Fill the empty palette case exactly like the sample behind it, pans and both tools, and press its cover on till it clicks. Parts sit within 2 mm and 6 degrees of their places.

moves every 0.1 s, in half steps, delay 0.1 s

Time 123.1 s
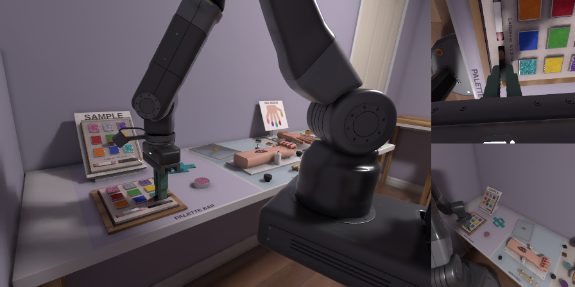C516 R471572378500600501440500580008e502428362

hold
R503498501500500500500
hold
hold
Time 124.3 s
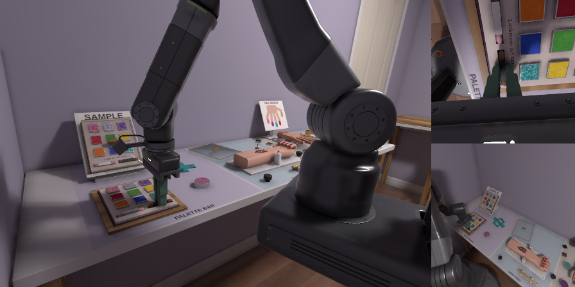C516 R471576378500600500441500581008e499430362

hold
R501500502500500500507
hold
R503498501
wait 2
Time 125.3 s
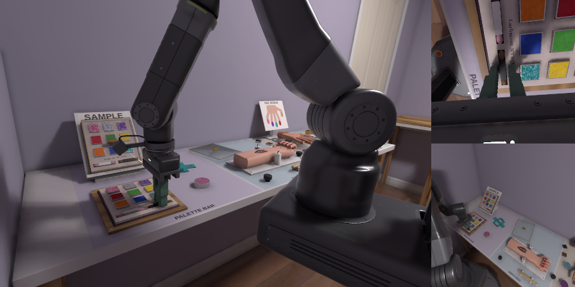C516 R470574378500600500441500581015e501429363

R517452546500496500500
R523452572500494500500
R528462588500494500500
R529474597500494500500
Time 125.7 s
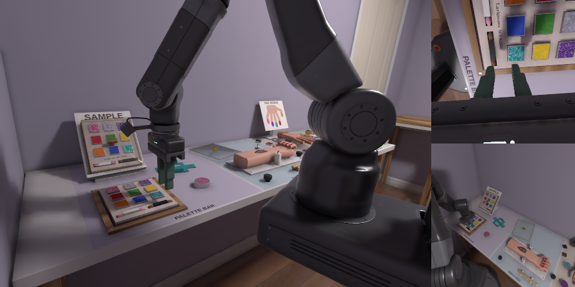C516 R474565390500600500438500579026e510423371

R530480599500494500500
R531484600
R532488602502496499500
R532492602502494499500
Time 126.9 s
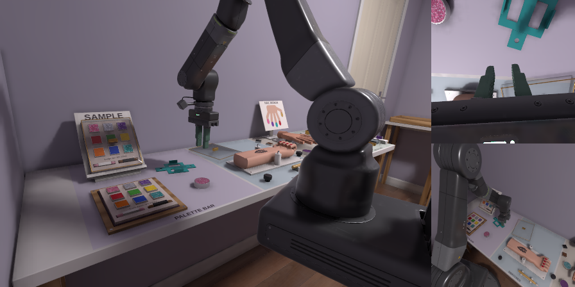C516 R493560456500600500429500570026e521428409

R530506599500496500500
R529508597501496502500
R528512595503494501500
R526514585
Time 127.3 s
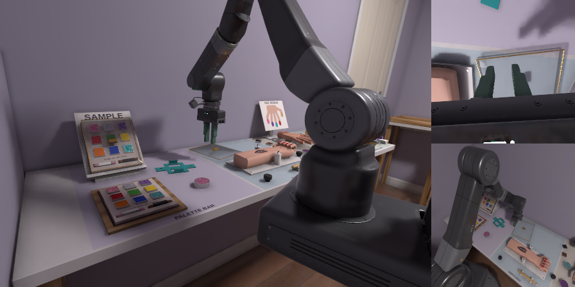C516 R499562478500600499426500567026e523435422

R521516569
R514516545
R507518524
R502512508
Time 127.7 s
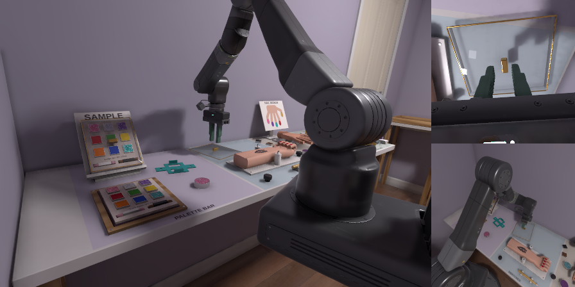C516 R503566492500600500425500566026e523442430

R501504502
hold
hold
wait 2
R500498496
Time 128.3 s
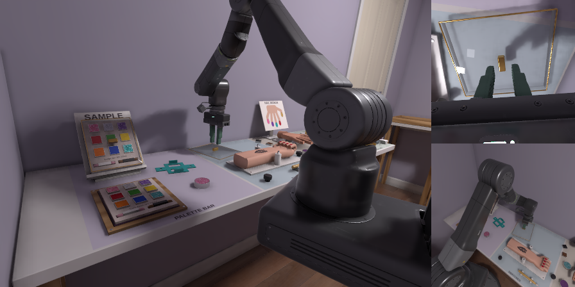C516 R503567493500600500425500566026e523442431

R499498494
hold
hold
hold
R501518497500498500500
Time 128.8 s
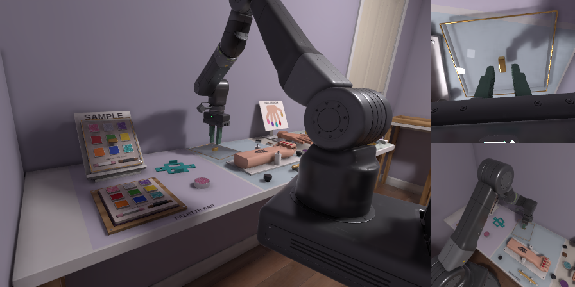C516 R503567492500600500425500566026e523442430

R503534498
R503536498
R502526496
R501514497
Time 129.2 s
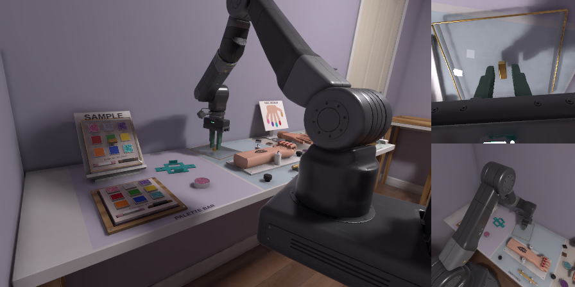C516 R503574492500600500425500566026e521446433

R501506497
hold
hold
R499498498500500500474
hold
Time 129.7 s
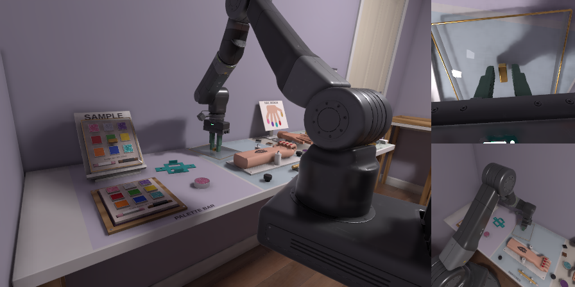C516 R503575492500600500425500566026e521446434

hold
hold
hold
hold
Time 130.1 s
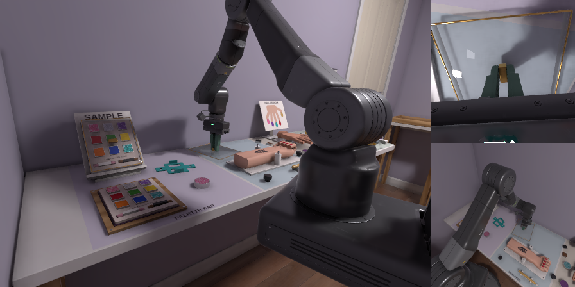C516 R503575492500600500425500566011e521446434

R501496497
R500486496500504500500
R492474491500506500500
R477466479500506500500
R462462465500506500500
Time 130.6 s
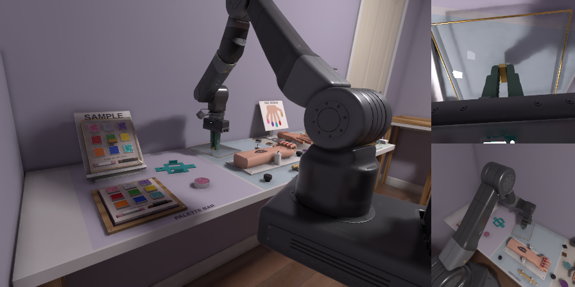C516 R502572491500600500427500568011e521444431

R445458452500504500500
R434454439500504500500
R429454431500504500500
R432456424500504500500
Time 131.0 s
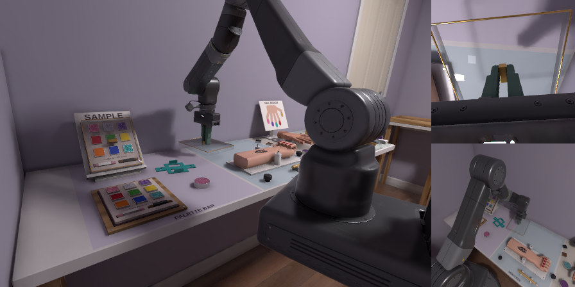C516 R489563480500600500429500570011e517437420

R446464411500504500500
R458472401498504501500
R470482394498504501500
R478490392500504500500
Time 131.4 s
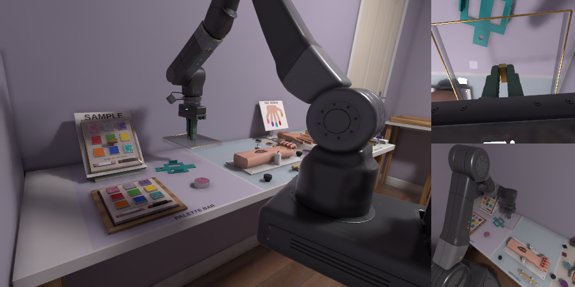C516 R478556460500600500431500573011e515430406

R481498389
R480502390498502501500
R473508392498502501500
R468514395
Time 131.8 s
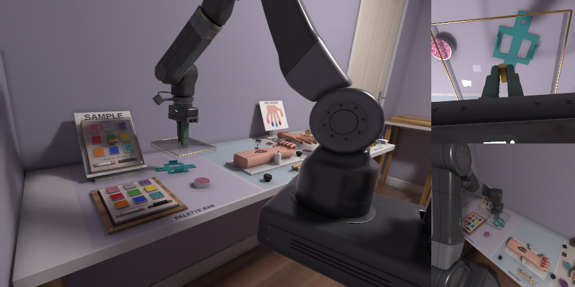C516 R473556437500600500433500574011e513425392

R460522398500502500500
R458526401
R459526403498502501500
R460522407498504501500
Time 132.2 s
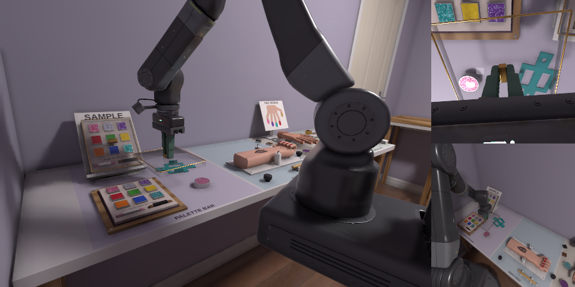C516 R465561414501600500434500575011e506427382

R466518415498506501500
R470516425500506500500
R474512434500506500500
R477510444498506501500
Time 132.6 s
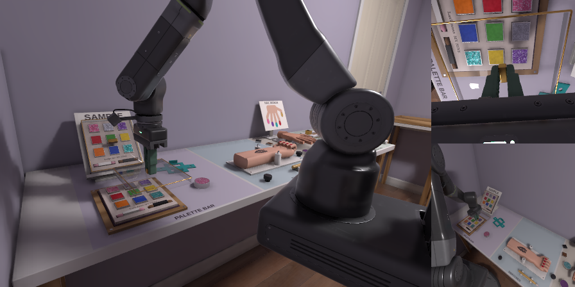C516 R457566396501600500437500578011e501429372

R483508454498506501500
R488508465
R493508476501502502500
R497506488
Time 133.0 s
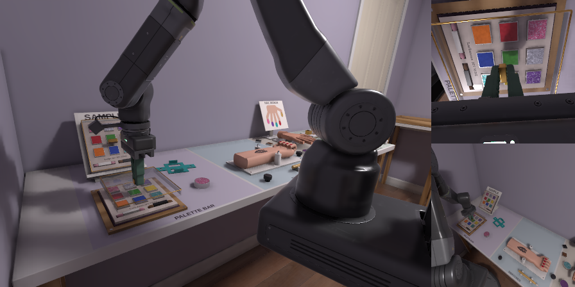C516 R453568387500600500440500580011e498431367

R500502496
hold
hold
hold
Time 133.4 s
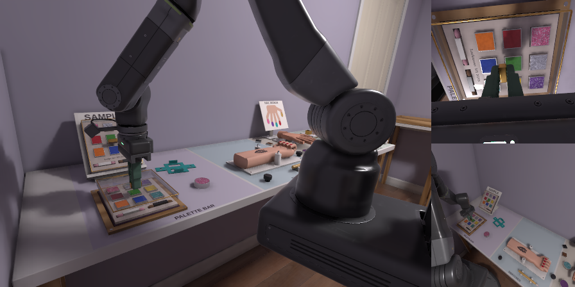C516 R453569386500600500440500580011e498431367

hold
hold
R507500503
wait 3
R500506500
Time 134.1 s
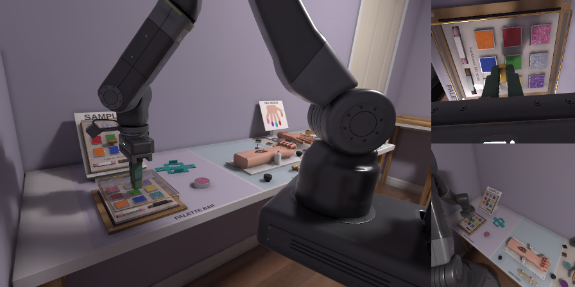C516 R453569386500600500440500580011e498431367

R500514500
R502514499
R503510501
R503506501
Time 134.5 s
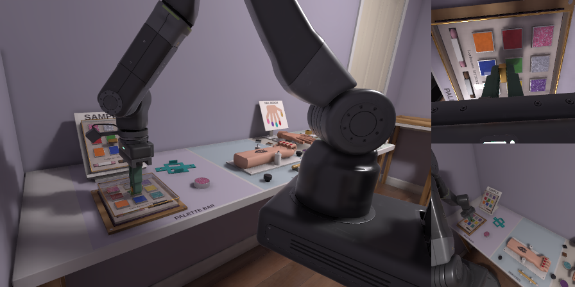C516 R453572386500600500440500580011e496433367

R503506501500500500500
hold
hold
R503506501
R503510501
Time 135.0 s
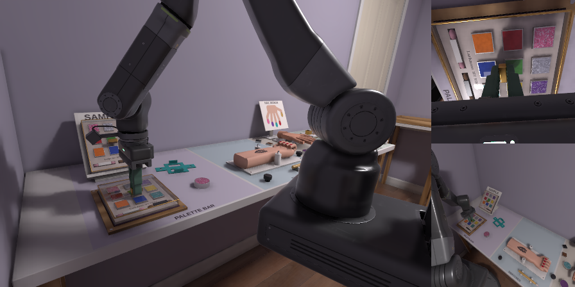C516 R453573386500600500440500580011e495434368

R503514501
R503518501
R503522501
R503526501
hold
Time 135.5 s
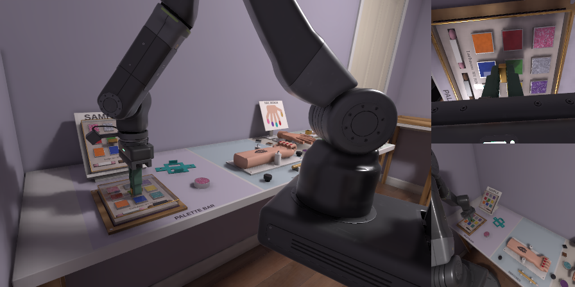C516 R453573386500600500440500580011e494434368

hold
hold
R504518502
R504512502
R504506502
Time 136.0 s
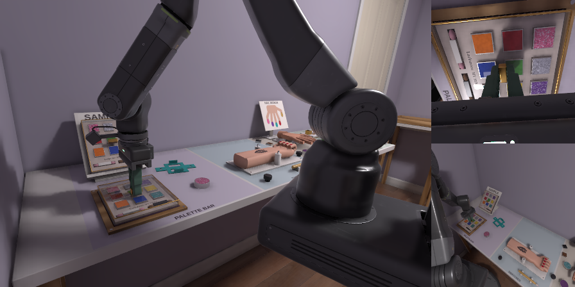C516 R453573386500600500440500580011e495434368

R504500502500500500529
hold
hold
R504500500
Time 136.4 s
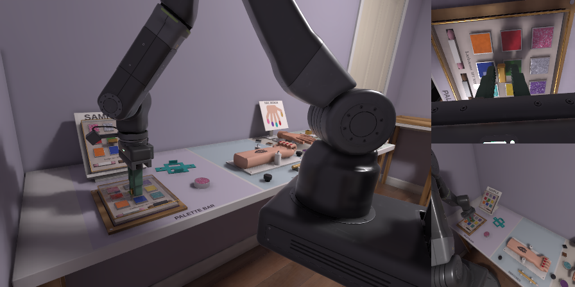C516 R453573387500600500440500580040e495434368

R503496498
R503484498
R503466501
R503444501
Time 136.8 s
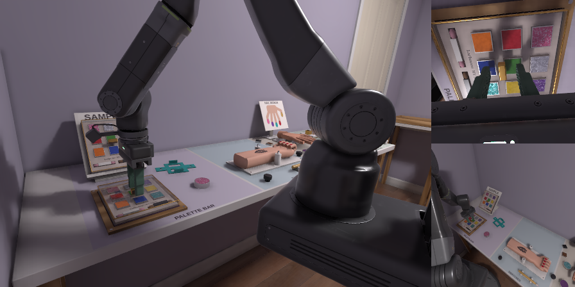C516 R453570386500600500440500580040e497432367

R503426501
R503426501
R503436501
R503452501
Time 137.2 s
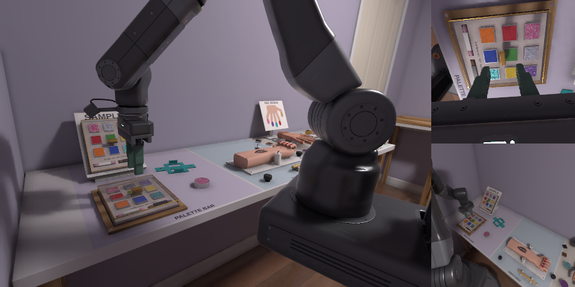C516 R453555386500600500440500580040e508424367

R502468499
R502484499
hold
R501500502
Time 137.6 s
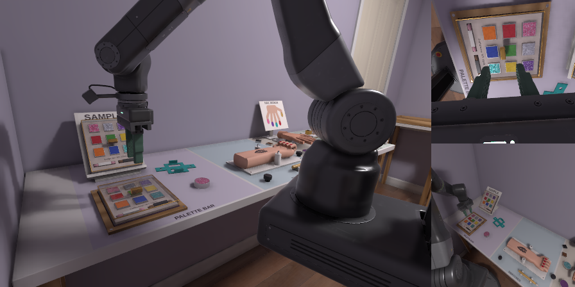C516 R453550386500600500440500580040e511422367

hold
hold
hold
hold
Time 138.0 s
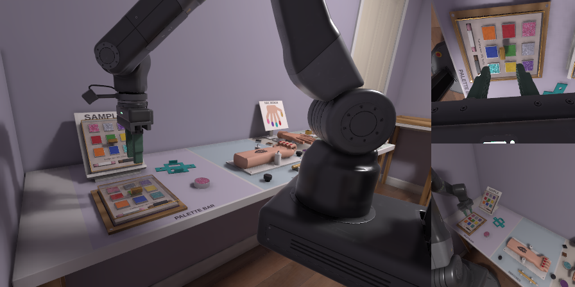C516 R453551386500600500440500580040e511422367

hold
hold
hold
hold
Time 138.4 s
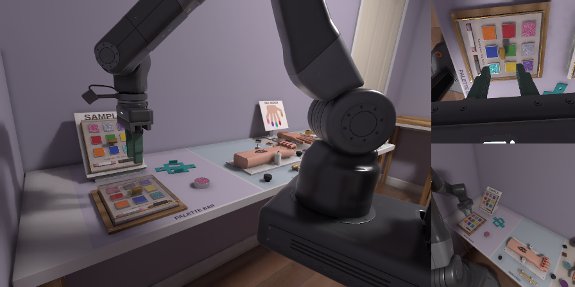C516 R453551386500600500440500580040e511422367

hold
hold
hold
hold
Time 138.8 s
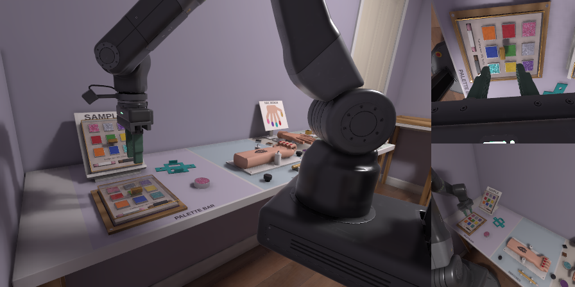C516 R453551386500600500440500580040e511422367

done
